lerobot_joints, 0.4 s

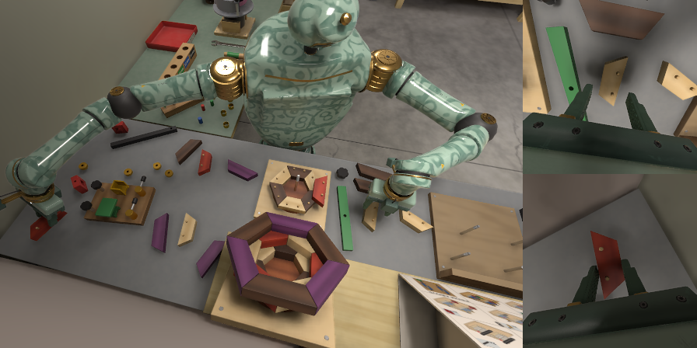R joints 92 82 -75 50 94 -81 -152, 450 -810 80, 20 -42 -89, -59 -77 23, 38. L joints 98 45 -81 111 128 -118 81, 492 191 73, 0 -1 -100, 42 91 0, 55. Torso joints 212. Base. Camera 759 -179 790, -50 3 -87, 7 100 -1
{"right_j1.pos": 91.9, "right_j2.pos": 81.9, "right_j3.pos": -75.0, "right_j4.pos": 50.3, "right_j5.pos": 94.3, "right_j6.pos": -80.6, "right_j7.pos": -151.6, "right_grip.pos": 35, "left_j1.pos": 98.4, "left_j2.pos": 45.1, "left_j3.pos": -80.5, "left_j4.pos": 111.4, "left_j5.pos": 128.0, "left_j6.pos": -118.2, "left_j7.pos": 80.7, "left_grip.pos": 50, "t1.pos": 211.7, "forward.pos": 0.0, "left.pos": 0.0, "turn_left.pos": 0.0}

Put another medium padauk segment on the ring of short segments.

{"right_j1.pos": 97.7, "right_j2.pos": 76.1, "right_j3.pos": -73.8, "right_j4.pos": 61.4, "right_j5.pos": 91.8, "right_j6.pos": -109.3, "right_j7.pos": -102.0, "right_grip.pos": 0, "left_j1.pos": 98.3, "left_j2.pos": 45.1, "left_j3.pos": -80.5, "left_j4.pos": 111.4, "left_j5.pos": 128.0, "left_j6.pos": -118.2, "left_j7.pos": 80.7, "left_grip.pos": 50, "t1.pos": 211.6, "forward.pos": 0.0, "left.pos": 0.0, "turn_left.pos": 0.0}
